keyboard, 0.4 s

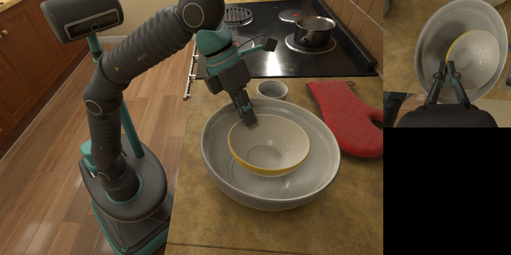R 91 347 355, 37 90 -23, 29 -35 -89, 4. Camera 1383, -6 72 69, 100 9 0

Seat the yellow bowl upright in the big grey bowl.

> f4 s2 x4
